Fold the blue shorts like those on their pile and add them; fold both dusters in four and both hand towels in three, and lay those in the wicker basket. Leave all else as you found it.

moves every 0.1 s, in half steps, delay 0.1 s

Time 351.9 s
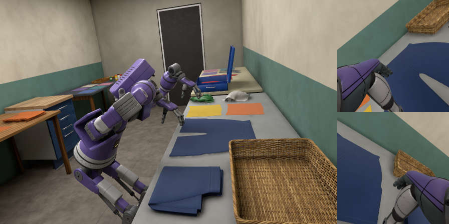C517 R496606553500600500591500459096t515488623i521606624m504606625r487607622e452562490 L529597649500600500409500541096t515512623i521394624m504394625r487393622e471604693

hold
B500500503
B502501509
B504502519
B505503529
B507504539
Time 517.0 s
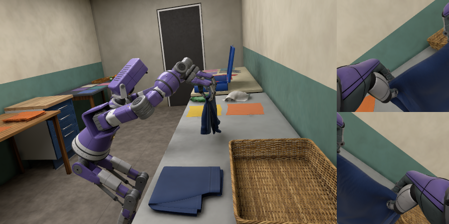C517 R548582566519598496596480480004t518540623i521560626m504558625r487553622e461576534 L558582615519598496404520519004t516459622i521439625m504440625r488443623e491580676

hold
hold
hold
hold
B500499500
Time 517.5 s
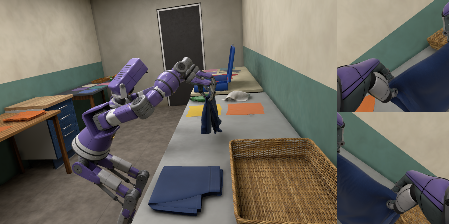C517 R548582566519598496596480480004t518540623i521560626m504558625r487553622e461576534 L558582615519598496404520519004t516459622i521439625m504440625r488443623e491580676

B500497500
B499494500
B499491500
B499488500
B498485500
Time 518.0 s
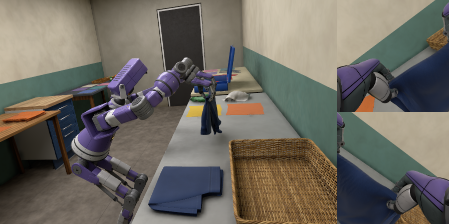C517 R547582564519598496596480480004t518540623i521560626m504558625r487553622e461576531 L558582613519598496404520519004t516459622i521439625m504440625r488443623e490580674

B498483499
B498480499
B498478500
B497476500
B497473500
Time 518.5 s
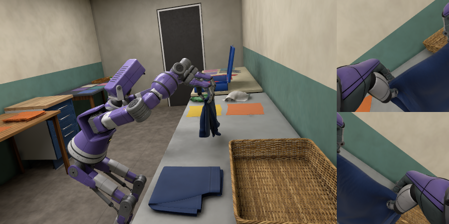C517 R545582554519598496596480480004t518540623i521560626m504558625r487553622e458576522 L555582604519598496404520519004t516459622i521439625m504440625r488443623e488580665

B497472499
B496469499
B496468499
B496466500
B496465500
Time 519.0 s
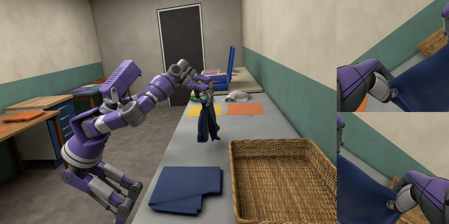C517 R540582539519598495596480480004t518540623i521560626m504558625r487553622e453576507 L550582589519598496404520519004t516459622i521439625m504440625r488443623e483580650

B496462500
B496461499
B496460499
B495461499
B495460499
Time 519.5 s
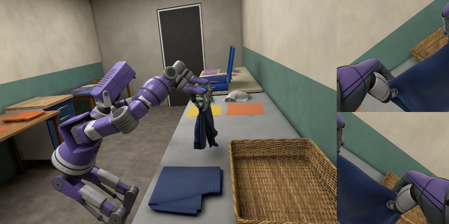C517 R533582520519598496596480480004t518540623i521560626m504558625r487553622e446576488 L544582569519598496404520520004t516459622i521439625m504440625r488443623e477580631

B495459499
B496459500
B495458500
B495459499
B495459499
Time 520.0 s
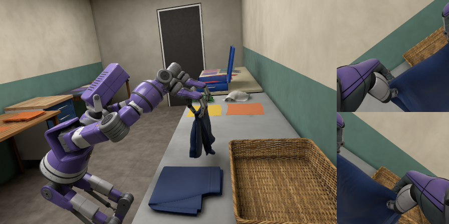C517 R526582497519598495596480480004t518540623i521560626m504558625r487553622e438576463 L536582546519598496404520520004t516459622i521439625m504440625r488443623e469580605

B496461499
B496461500
B496462499
B496462499
B496464499
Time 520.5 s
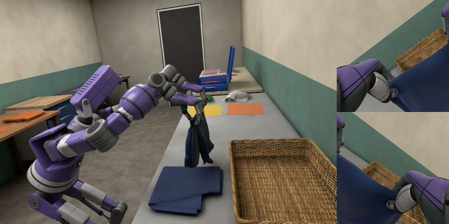C517 R520582479519598495596480479004t518540623i521560626m504558625r487553622e433576447 L530582528519598496404520520004t516459622i521439625m504440625r488443623e464580589

B496465500
B496467500
B496469500
B497471499
B497472499
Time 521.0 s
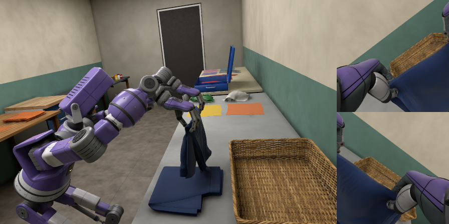C517 R514582461519598495596480479004t518540623i521560626m504558625r487553622e427576430 L525582510519598496404520520004t516459622i521439625m504440625r488443623e458580572

B497475499
B497477500
B498479500
B498482500
B498485500
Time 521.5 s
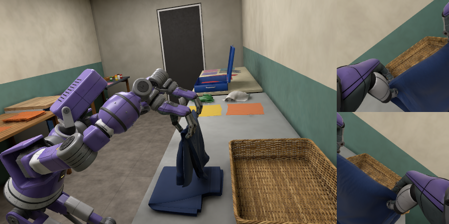C517 R509582448519598495596480479004t518540623i521560626m504558625r487553622e422576417 L520582498519598496404520520004t516459622i521439625m504440625r488443623e454580559

B499488500
B499490500
B499493500
B499495500
hold
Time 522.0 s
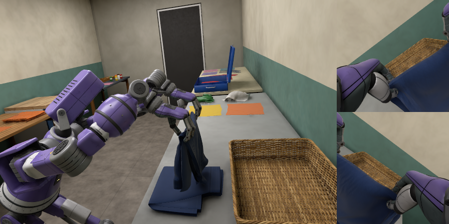C517 R508582442519598495596480479004t518540623i521560626m504558625r487553622e420576411 L518582491519598496404520520004t516459622i521439625m504440625r488443623e452580553

hold
hold
hold
hold
hold
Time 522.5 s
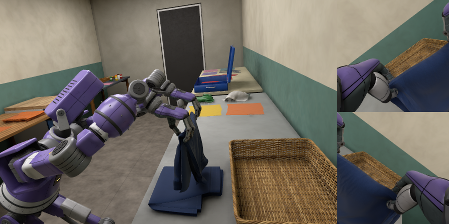C517 R507582442519598495596480479004t518540623i521560626m504558625r487553622e420576411 L518582491519598496404520520004t516459622i521439625m504440625r488443623e452580553

hold
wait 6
R504500500 L504500500
R512500499 L512500499
R523500497 L521500497
R533500495499500497500 L531498494499500497500
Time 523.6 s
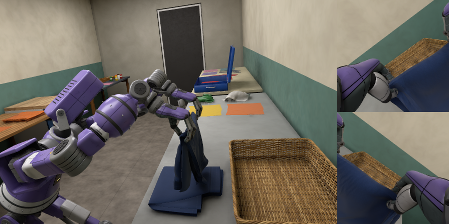C517 R510582442519598495596480479004t518540623i521560626m504558625r487553622e421576413 L521582491519598496404519520004t516459622i521439625m504440625r488443623e452579551

R541500492500500496500 L540498494500500496500
R545500492500498496500 L544500496500500496500
R546500495 L545500494
R542500495500500496500 L540500494498498495500
R537500497498500495500 L535500496
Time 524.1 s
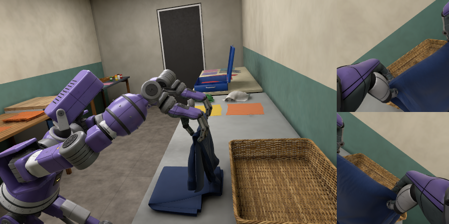C517 R520582440521598495596478480004t518540623i521560626m504558625r487553622e424575419 L531582490521598496404521520004t516459622i521439625m504440625r488443623e452578545

R530502496498500495500 L528502497498500495500
R521502497 L521500498
R514502498500500496500 L514502498500500496500
R505506498499498493500 L505506498499498493500
R498514499497500492500 L498516499499498493500
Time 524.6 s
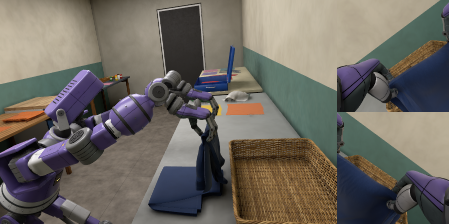C517 R527583440525597495595474480004t518540623i521560626m504558625r487553622e427575426 L537583489525597495405525520004t516459622i521439625m504440625r488443623e452578540

R494528499499500493500 L495528502497500492500
R490536502499500493500 L490536502497500492500
R488542501499500493500 L487542505497500492500
R485542504499500493500 L485542504499500493500e502532543
R483534503499500493500 L485534504500500496500
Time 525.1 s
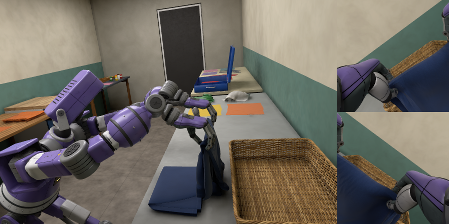C517 R525592440532595493593468481004t518540623i521560626m504558625r487553622e425582416 L535592489532594493407533519004t516459622i521439625m504440625r488443623e454586549

R480524504 L480526504499500497500
R476520504 L476520504
R471518506500500500500 L471518506
R466516507 L468514507501500498500
R464516508499500497500 L464514508499500497500
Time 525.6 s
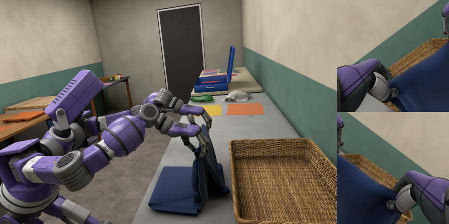C517 R519598441535594493592465481004t518540623i521560626m504558625r487553622e421587408 L529598491534594493408535519004t516459622i521439625m504440625r488443623e453592557

R462514507 L461516508
R462514507 L463514509
R463514509500500500500 L464516508500500500500
R465516508 L466516507501500498500e494506528
R466518507499500497500 L465518508500500496500
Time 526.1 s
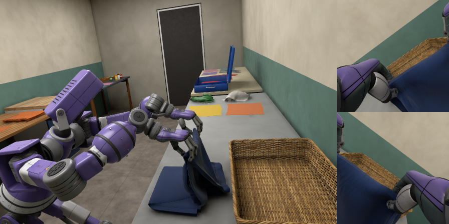C517 R509602443536593492591463481004t518540623i521560626m504558625r487553622e417589402 L519602492536593492409537518004t516459622i521439625m504440625r488443623e452596564

R468520507498500495500 L468518507498500495500
R468520507499500493500 L468518507498500495500
R471522506499500493500 L468522507499500493500
R471522506499500493500 L469524506499500493500
R469522506499500493500 L471524506499500493500
